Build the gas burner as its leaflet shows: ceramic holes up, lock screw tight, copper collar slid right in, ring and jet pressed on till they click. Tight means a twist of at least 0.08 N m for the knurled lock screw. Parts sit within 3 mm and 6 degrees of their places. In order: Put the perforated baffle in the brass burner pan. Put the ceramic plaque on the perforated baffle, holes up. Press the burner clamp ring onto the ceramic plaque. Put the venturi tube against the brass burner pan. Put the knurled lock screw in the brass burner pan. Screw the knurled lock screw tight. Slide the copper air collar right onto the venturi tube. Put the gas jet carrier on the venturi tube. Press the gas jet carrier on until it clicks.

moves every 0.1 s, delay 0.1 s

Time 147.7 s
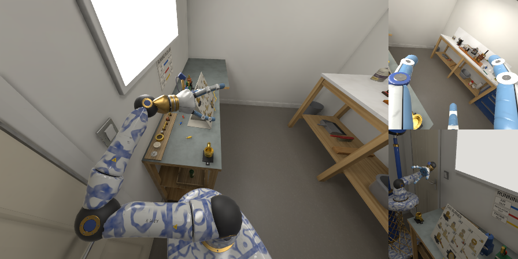C545 R518571367589517542543496410142t500418647i571541647m429541647e439597271

hold
R500497500
R500490500e500490500
R500482500e500482500
R501479500e500479500
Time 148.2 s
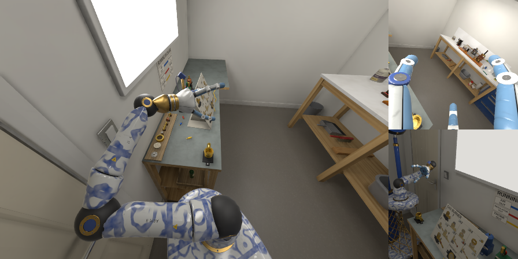C545 R518570367589517542543496410142t500418647i571541647m429541647e439597271

R500480500e500480500
R500485500e500484499
hold
hold
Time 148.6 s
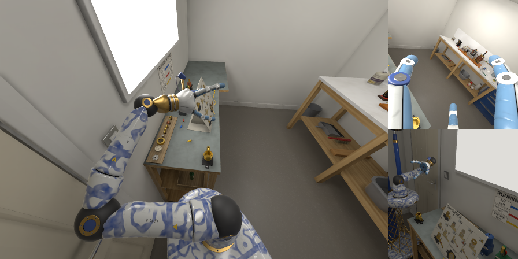C545 R518571367589517542543496410142t500418647i571541647m429541647e439597271

hold
hold
hold
hold
R502503502497500500500
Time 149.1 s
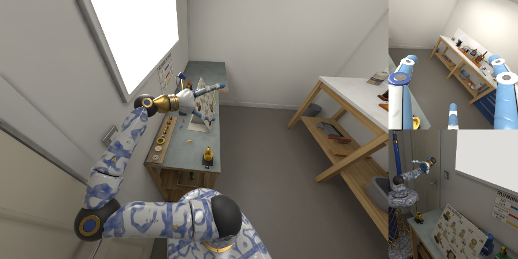C545 R518571367589517542543496410142t500418647i571541647m429541647e439597271

R504508505491500499500
R506514509485499498500
R508520512480498498500e503486510
R510527514475496498500e504483512
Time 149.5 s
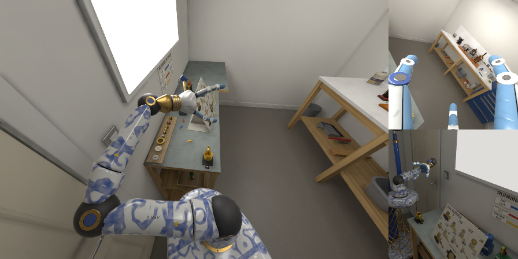C545 R521579371589525538544471415142t500418647i571541647m429541647e440593274

R511533516469494498500e506479512
R510538515464492498500e509475515
R508543515460489499500e512470516
R504547514458485500500e516466516
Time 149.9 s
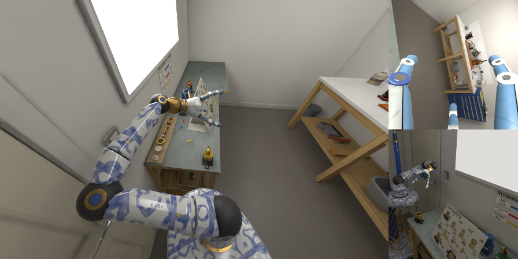C545 R525598378585542531552430452142t500418647i571541647m429541647e444583281

R499550512455481501500e519465517
R493550510453477503500e523463518
R486548507453472505500e527461517
R478546504453466506500e531461515
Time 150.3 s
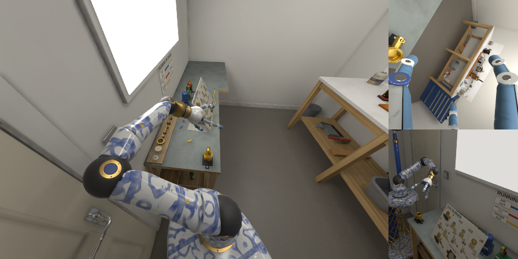C546 R520621381573565522558425530142t500418647i571541647m429541647e453568289

R470540501456461508500e535461513
R463532500459456509500e538462511
R459523497463453510500e541464510
R460514495466451509500
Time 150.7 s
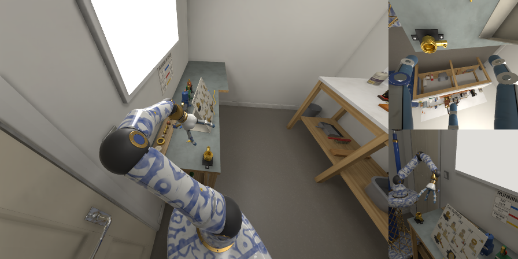C545 R505634381553583518527464589142t500418647i571541647m429541647e469552294

R466505495470450508500
R476500494473451506500
R483499493476453505500e538482511
R484499491479456506500e536485511
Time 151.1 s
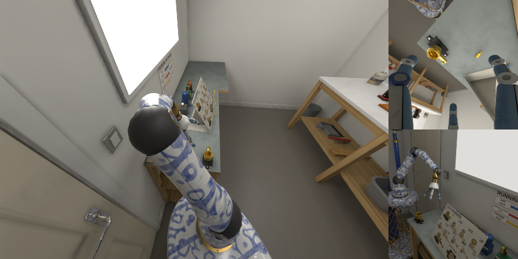C545 R492636378534593512456504589142t500418647i571541647m429541647e485542298

R484499489481458508500e532489509
R483497487483459509500e528491507
R483493487486462508500e525493504
R484490488489464508500e523494502
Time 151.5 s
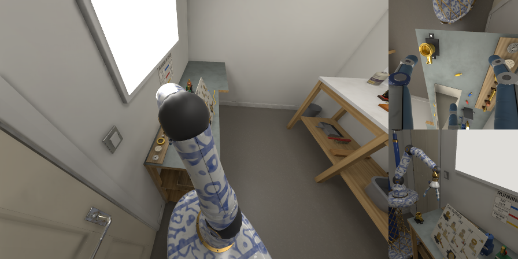C545 R483633372516599503408513537142t500418647i571541647m429541647e498538300

R485488489492466508500e521494499
R487486490494469508500e518494497
R489486491496472507500e515495496
R491487493497475505500e512497496
